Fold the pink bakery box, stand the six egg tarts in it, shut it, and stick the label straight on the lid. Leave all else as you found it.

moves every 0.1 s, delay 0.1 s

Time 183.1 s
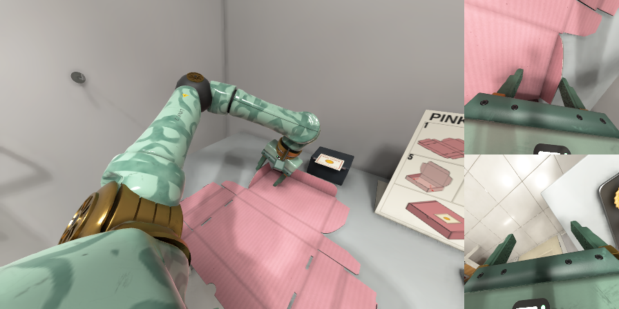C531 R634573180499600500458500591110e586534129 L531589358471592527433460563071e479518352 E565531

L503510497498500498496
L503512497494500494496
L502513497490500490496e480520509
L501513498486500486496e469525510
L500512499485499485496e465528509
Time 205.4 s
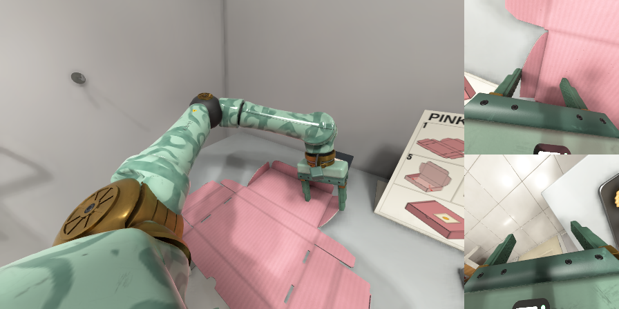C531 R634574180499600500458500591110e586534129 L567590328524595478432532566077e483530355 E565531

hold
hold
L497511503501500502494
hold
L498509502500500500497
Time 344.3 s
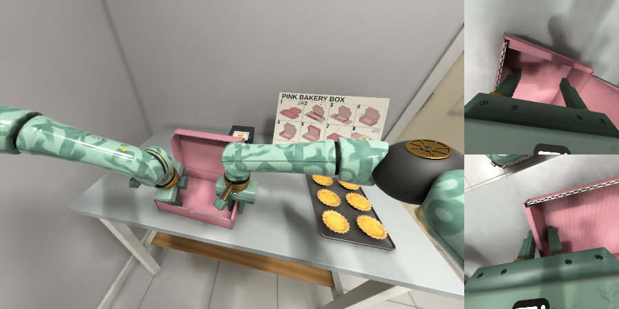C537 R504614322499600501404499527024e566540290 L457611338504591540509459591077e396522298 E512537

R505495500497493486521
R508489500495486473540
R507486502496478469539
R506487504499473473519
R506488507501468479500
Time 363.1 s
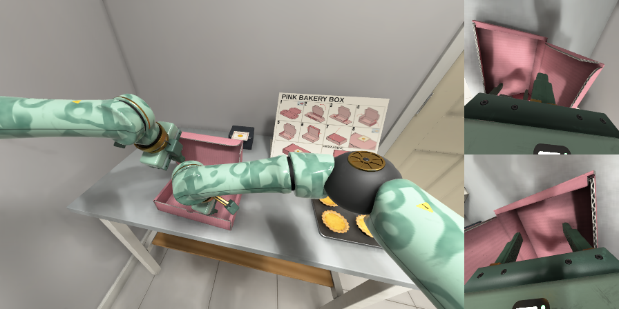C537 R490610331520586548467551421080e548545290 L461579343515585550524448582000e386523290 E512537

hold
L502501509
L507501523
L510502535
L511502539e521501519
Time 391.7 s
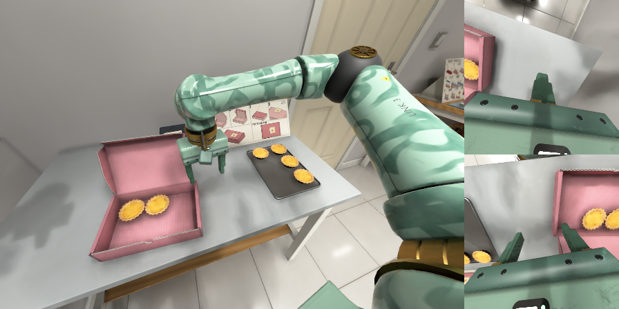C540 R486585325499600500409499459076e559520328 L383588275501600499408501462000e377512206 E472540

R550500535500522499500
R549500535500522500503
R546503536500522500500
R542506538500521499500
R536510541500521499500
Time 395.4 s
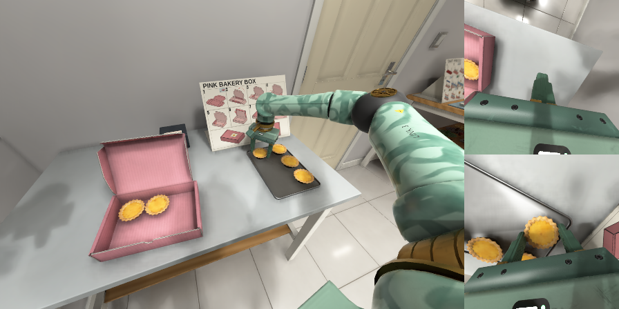C540 R532611379500600500415500552063e580537327 L383588275501600499408500462000e377512206 E472540

hold
R500486499
R500472499500500500508
R499460498
R498454497
R497447496
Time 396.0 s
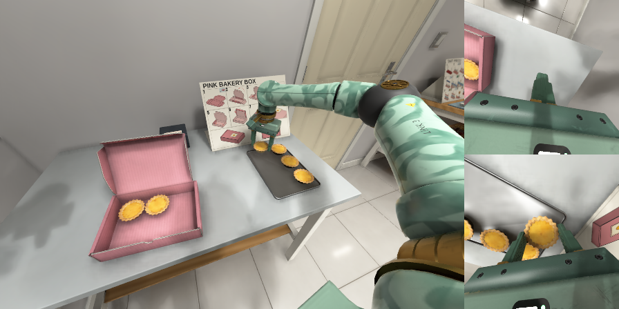C540 R531599378500600500415500552062e581533326 L383588275501600499408500462000e377512206 E472540

R495443495
R494442494
R492444492
R486452487
R479463482
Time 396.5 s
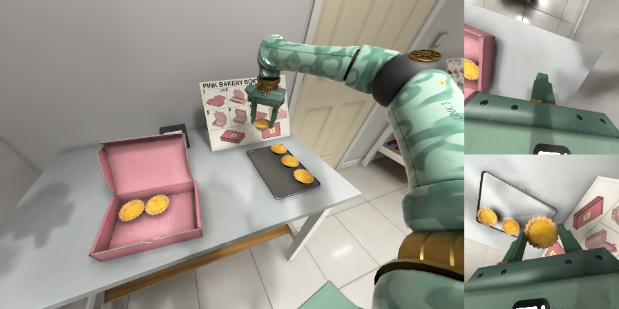C540 R528571376500600500415500552061e580521324 L383588275501600499408500462000e377512206 E472540

R470475475
R463486469
R458494464e482484498
R456498462
R455499461
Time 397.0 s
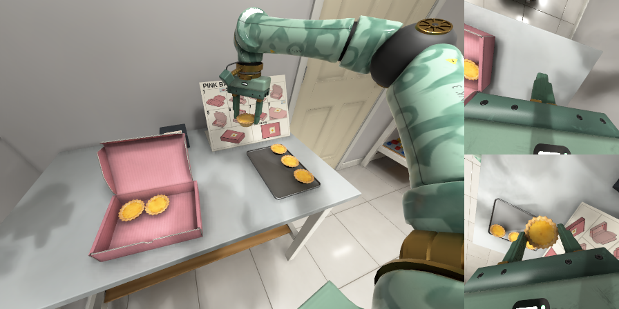C540 R510561361501600500415501552061e573511323 L383588275501600499408500462000e377512206 E472540

R454500461
R454500461
R454499461
R454499461
R454500461
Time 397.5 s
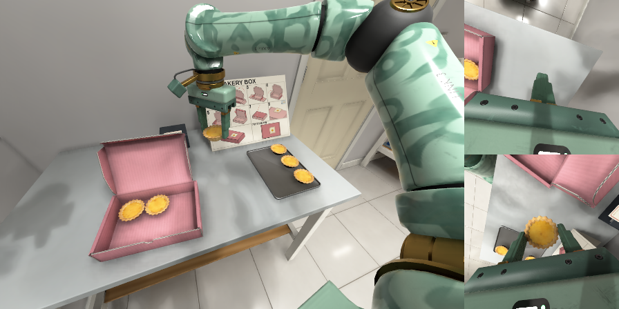C540 R486561341501600500415501553061e558505322 L383588275501600499408500462000e377512206 E472540

R456503463
R460507466
R467518471
R474529477
R482541485
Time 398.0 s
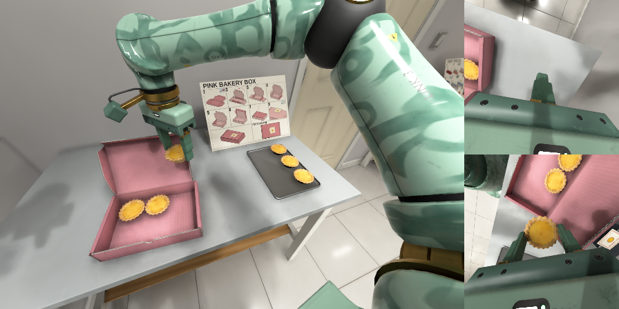C540 R466567324501600500415501553061e539503318 L383588275501600499408500462000e377512207 E472540

R488550491500500501500
R492556494
R494554495
R497535497
R500513499
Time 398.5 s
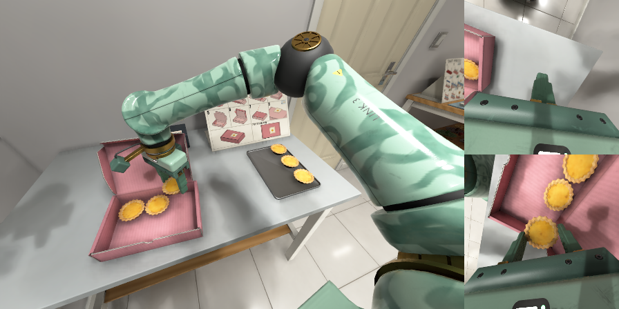C540 R460593319501600500415501553061e530515321 L383588275501600499408500462000e377512206 E472540

hold
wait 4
R501499500
hold
hold
hold
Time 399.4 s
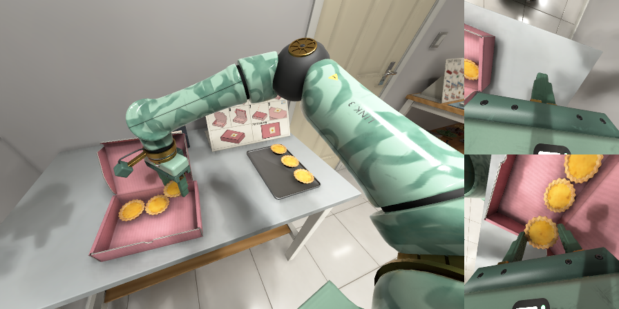C540 R460594320500600500415500553061e529517322 L383588275501600499408500462000e377512206 E472540

R500512499
R500524499
R501528500
R501524501
R501520501
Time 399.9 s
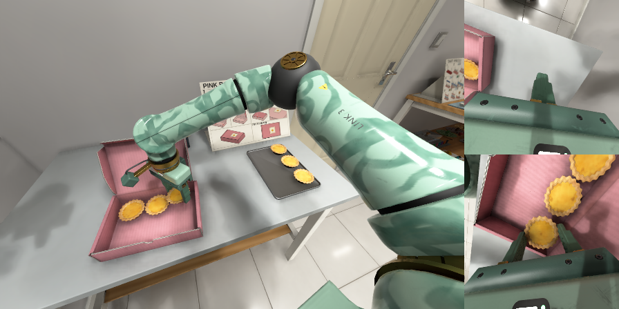C540 R460603320500600500415500553061e528521323 L383588275501600499408500462000e377512206 E472540

R502518502
R502515502
R501512501
R500506499
R500502499500500500512
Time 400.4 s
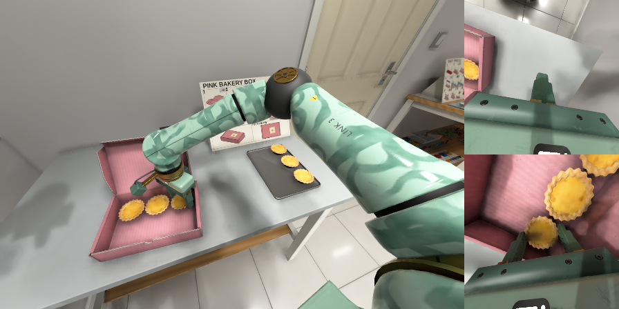C540 R461611320500600500415500552062e527527324 L383588275501600499408500462000e377512206 E472540

hold
hold
hold
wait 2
R500489500
R501477499
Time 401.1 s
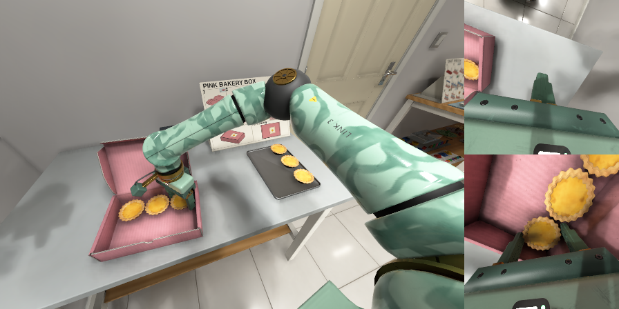C540 R461612320500600500415500552073e527527324 L383588275501600499408500462000e377512206 E472540

R503465496500499500500
R508459493500496500500
R525463488500489500500
R542472484500483500500
R552479483500479500500
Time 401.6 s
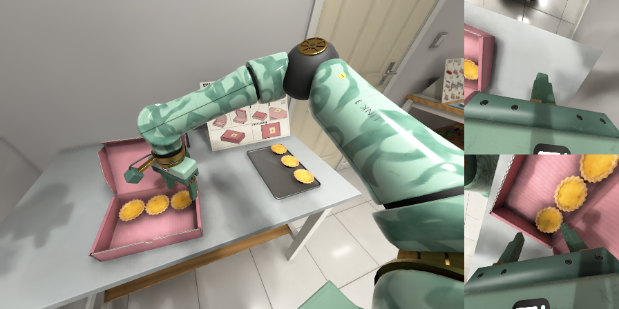C540 R467594317500600500410500543073e534517324 L383588275501600499408501462000e377512206 E472540

R554480485500478499500
R555483489500478499500
R556487493500479499503
R557492500499479499500
R558495506499478499500
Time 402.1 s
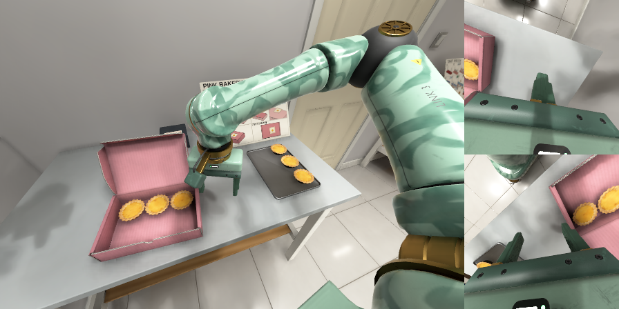C540 R495585311499600501400499507076e561512325 L383588275501600499408501462000e377512206 E472540

R559498511500478499500
R559500513500478498500
R559501514500478498500
R559501514500478499500
R558503516500479499500
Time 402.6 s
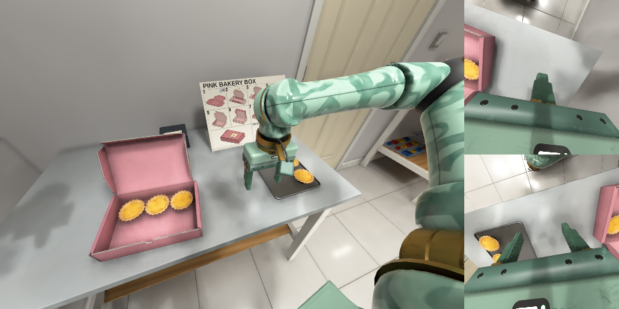C540 R525585317499600500405499468076e594522318 L383588275501600499408501462000e377512206 E472540

R555506520500479498503
R550511525500478498500
R546516529500478499500
R543521534500479499500
R541524537501479498500
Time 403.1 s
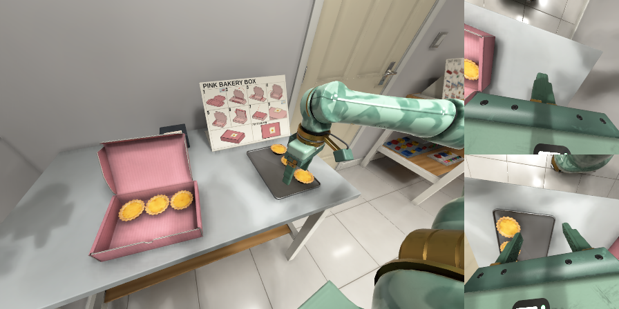C540 R550590329499600500424499435079e616537302 L383588275501600499408501462000e377512206 E472540

R539525539501479498500
R536524537501480499500
R524516524501487499500
R511506509501494499500
hold
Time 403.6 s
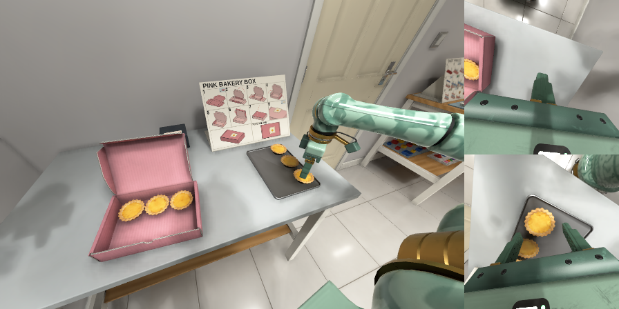C540 R566600345500600500447500415079e620542297 L383588275501600499408500462000e377512206 E472540

hold
R502512500
R504524500500500500497
R504528500
R502523500
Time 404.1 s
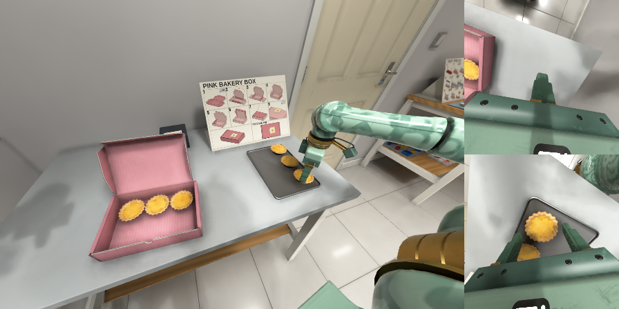C540 R567606345500600500448500415076e620543297 L383588275501600499408500462000e377512206 E472540

R501513500500500500497
R500504499
R500500499500500500497
hold
R500499500500500500497
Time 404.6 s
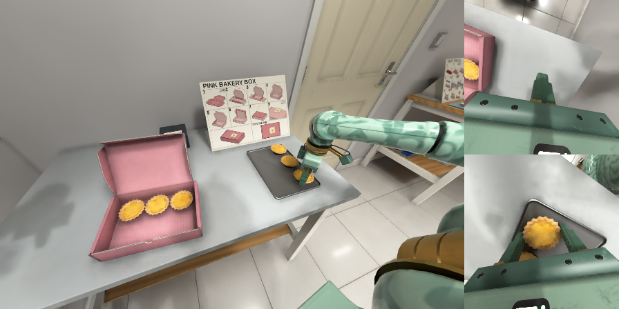C540 R568611345500600500448500415070e620543297 L383588275501600499408500462000e377512206 E472540

hold
R500499500500500500497
hold
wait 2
R500499499500500500497
R500499499500500500496
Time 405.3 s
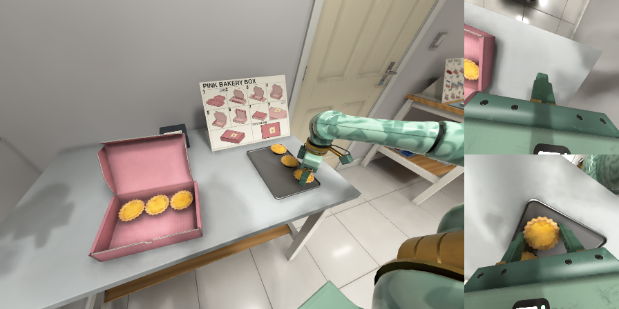C540 R567611345500600500448500415065e620543297 L383588275501600499408500462000e377512206 E472540

R500500500500500500508
R500500500
R500500500500500500508
R500499499
hold
hold
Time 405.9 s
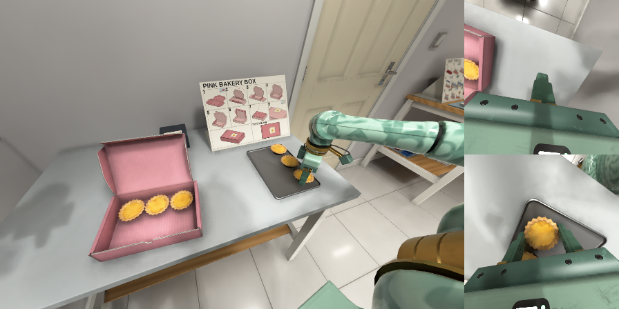C540 R567611345500600500448500415063e620543297 L383588275501600499408500462000e377512206 E472540

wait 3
R500487500
R499475499500500500508
R489469495
R478470491
R464470487500500500500
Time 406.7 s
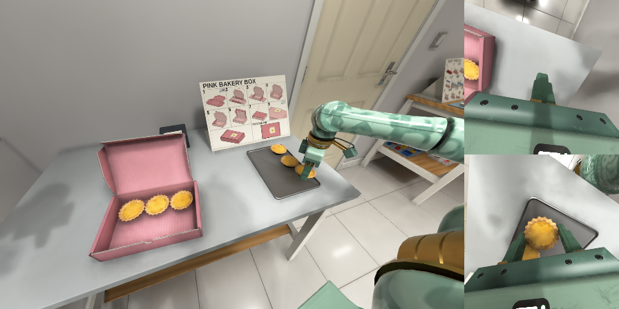C540 R566603345500600500448500415062e620542297 L383588275501600499408500462000e377512206 E472540

R456471484e483483522
R452472482e478478524 Le501498500
R452473481e474476525
R451476481e469475525
R449479481
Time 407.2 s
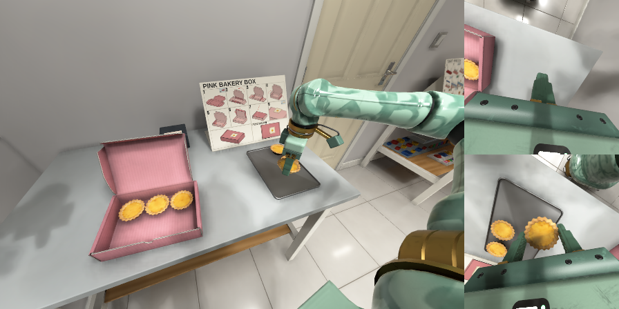C540 R544588337501600500448501415061e610533308 L383588275501600499408500462000e377511207 E472540

R448485480500500501500
R446491479
R445496479
R445498480
R445499480
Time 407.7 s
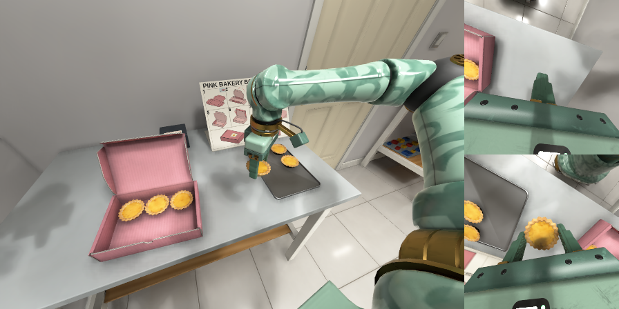C540 R517582327501600500448501415061e589521320 L383587275501600499408500462000e377511206 E472540

R444500479
R443500479
R444500479
R444500479
R444500479
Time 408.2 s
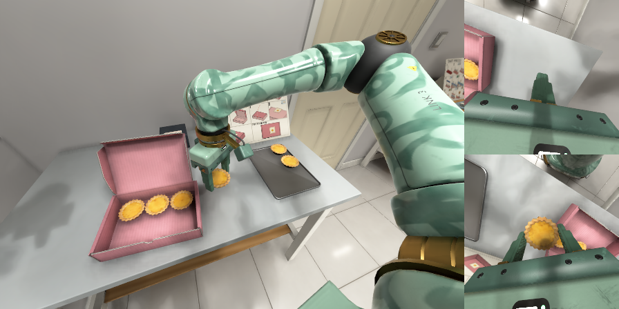C540 R489582316501600500447501415061e559514326 L383588275501600499408500462000e377511206 E472540

R444503479
R445506480
R445510480
R446513480
R446516480
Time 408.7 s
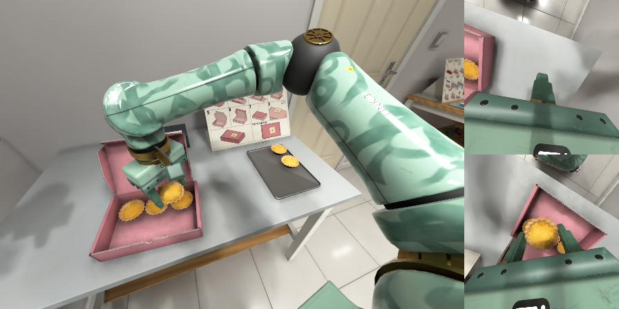C540 R461584306501600500447501415061e530515321 L383588275501600499408500462000e377511207 E472540

R447518481
R447519481
R451518483
R468511489
R487504496
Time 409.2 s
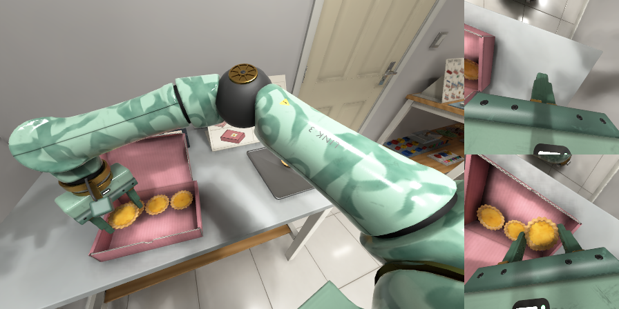C540 R434593296501600500448501415061e504525309 L383588275501600499408500462000e377511207 E472540

hold
hold
R500512500
R500524499
R500528499
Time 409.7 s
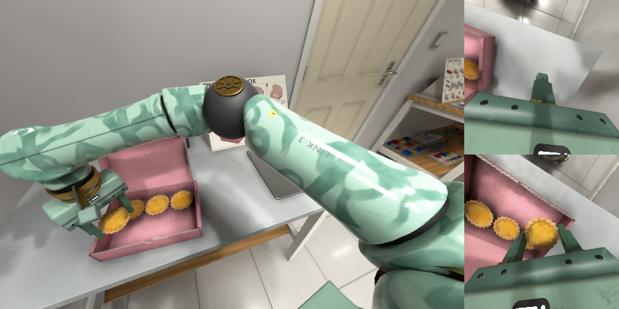C540 R430596295500600500447500415061e501527307 L383588275501600499408500462000e377511207 E472540

R500524499
R500520498
R499518497
R500515498
R500512500
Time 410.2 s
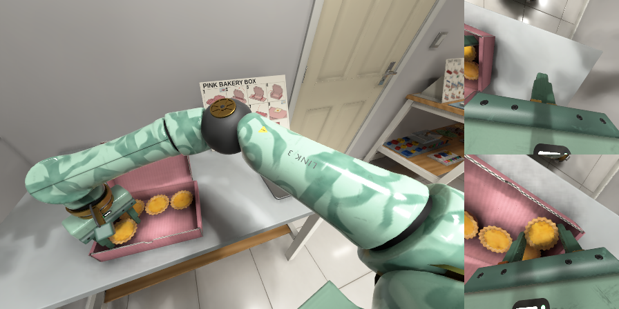C540 R430608294500600500448500415061e499535307 L383588275501600499408500462000e377511206 E472540

R500506500
R500502500500500500512
hold
hold
hold
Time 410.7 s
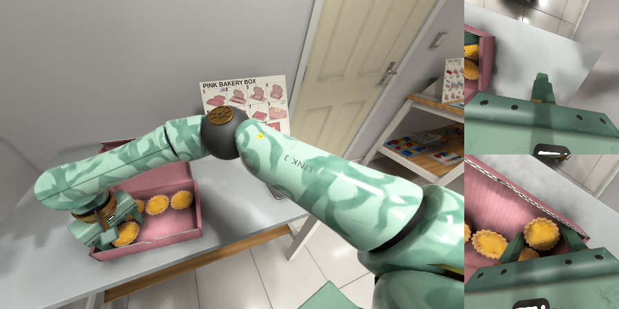C540 R430612294500600500448500415073e499537307 L383588275501600499408500462000e377511207 E472540

hold
hold
R501489499
R502477500e504482501
R505464504
R512459508
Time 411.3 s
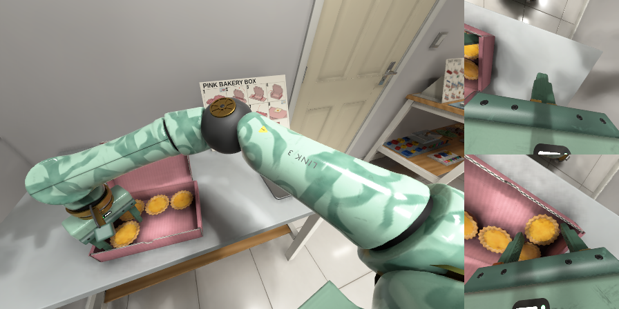C540 R430606294500600500448500415073e499534307 L383588275501600499408500462000e377511206 E472540

R528464516
R542474523
R551479527
R552481527
R552483526
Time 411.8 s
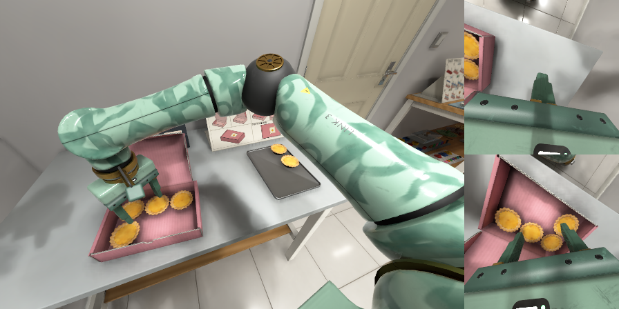C540 R448590305499600500448500415073e516521317 L383588275501600499408501462000e377511206 E472540

R553486527500500499503
R553490528
R554494528
R554497529
R555499529
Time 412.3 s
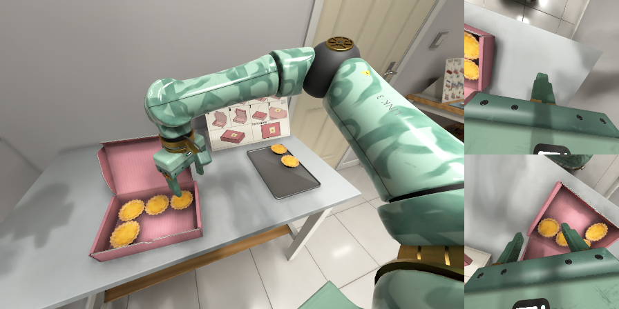C540 R475585319499600501448500415076e544517326 L383588275501600499408501462000e377511206 E472540

R555501529
R555501529
R555500529
R555500529
R555501529
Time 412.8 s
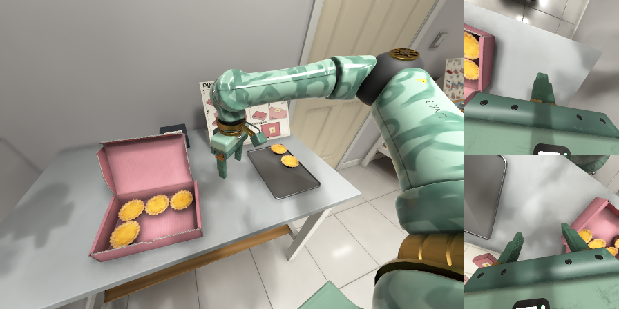C540 R503584333499600500448500415076e572521326 L383587275501600499408501462000e377511206 E472540

R555502528500500499503
R554505528
R554508528
R553513528
R552517528
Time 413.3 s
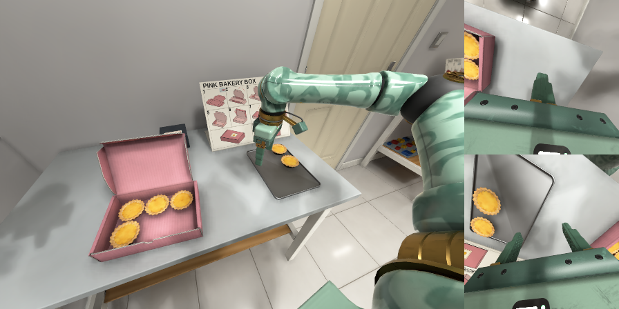C540 R530587348499600500448500415079e595528319 L383587275501600499408501462000e377511206 E472540

R551520527
R551522527e519512487
R551523526
R547522525
R531515516
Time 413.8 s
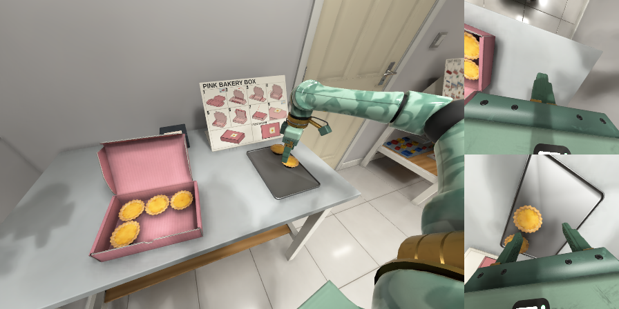C540 R556598362500600500448500415079e607536312 L383588275501600499408501462000e377511207 E472540

R512505506
hold
hold
hold
hold
R499512502
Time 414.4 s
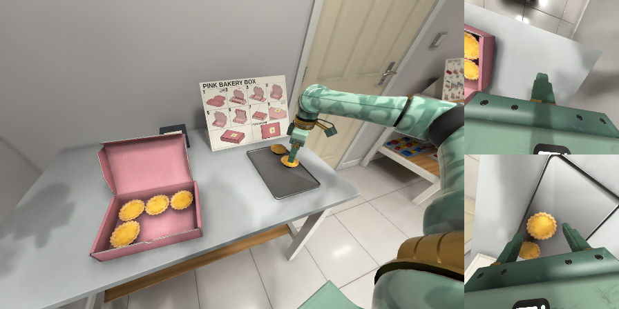C540 R561600365500600500448500415079e609538310 L383588275501600499408500462000e377511207 E472540

R498523504500500500497
R499528503
R500523501
R500513500500500500497
hold
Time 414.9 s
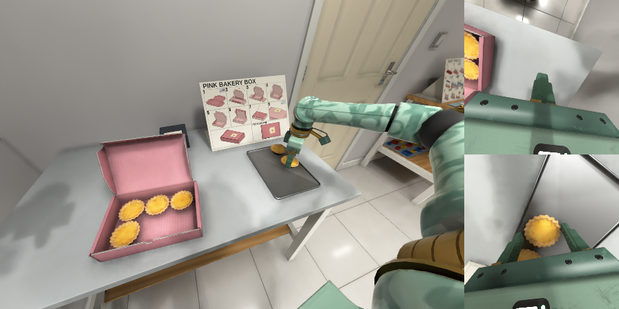C540 R561610366500600500448500415076e607540312 L383588275501600499408500462000e377511207 E472540

R500500500500500500497
hold
R501499499500500500497
hold
hold
